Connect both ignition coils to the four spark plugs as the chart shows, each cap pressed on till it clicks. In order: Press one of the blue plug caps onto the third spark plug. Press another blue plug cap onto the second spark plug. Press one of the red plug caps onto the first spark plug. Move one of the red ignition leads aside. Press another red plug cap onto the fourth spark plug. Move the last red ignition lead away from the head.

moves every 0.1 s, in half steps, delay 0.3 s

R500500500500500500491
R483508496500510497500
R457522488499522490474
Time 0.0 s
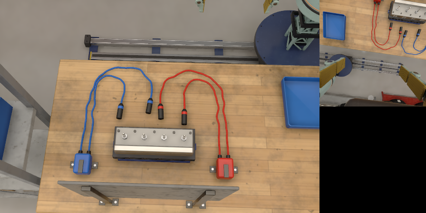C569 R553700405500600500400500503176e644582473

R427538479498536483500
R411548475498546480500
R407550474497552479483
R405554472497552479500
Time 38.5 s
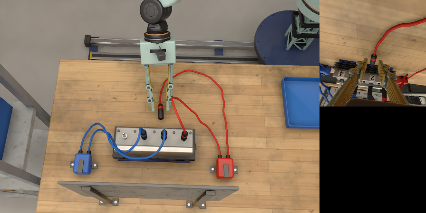C569 R499785363503571430600499504040e579648462

R500504497
hold
R500504500
R500504500500500500490
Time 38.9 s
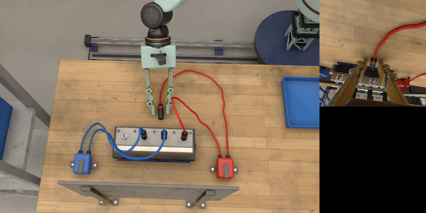C569 R499788362503571429600500503040e578651460

R500504500500500500490
R501504499500500500490
R500504500500500500490
R500504500500500500490
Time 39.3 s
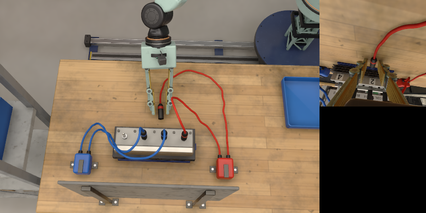C569 R499788362502571429600500503033e578651460

R500504500500500500490
R499502499500500500479
hold
hold
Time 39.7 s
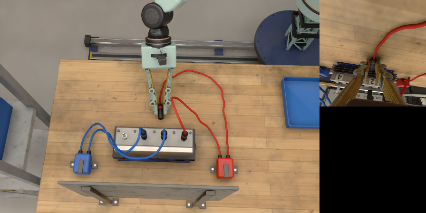C569 R499788362502570429600500503021e578651460

R500502500
hold
hold
R499482501
R497460503501496504500
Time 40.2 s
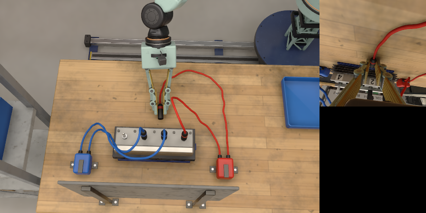C569 R499788362502570429600500503020e578651460

R493438504503480519500
R489434502508462536500
R484436501510450547500
R480438499511446554500
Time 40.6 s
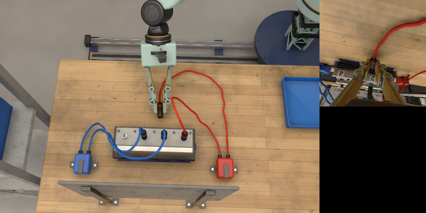C569 R499783362502571429600503505020e579649461

R475442496510446556500
R473444494510446556500
R471450491510448556500
R468452488510448556500
